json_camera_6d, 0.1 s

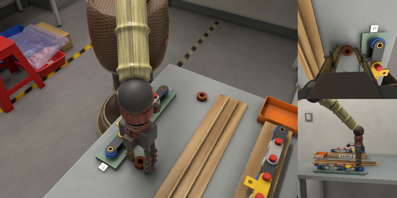R -26 186 765, 1 70 72, -84 -38 39, 52. Base. Camera 1481, -1 -70 -72
{"arm": {"position": [-0.026, 0.186, 0.765], "rotation": [-0.543, 0.606, -0.581, -0.840, -0.382, 0.387], "gripper": 0.052}, "base": [0.000, 0.000, 0.000]}

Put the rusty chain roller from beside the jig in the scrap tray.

{"arm": {"position": [-0.026, 0.186, 0.765], "rotation": [-0.543, 0.605, -0.582, -0.839, -0.382, 0.387], "gripper": 0.026}, "base": [0.000, 0.000, 0.000]}
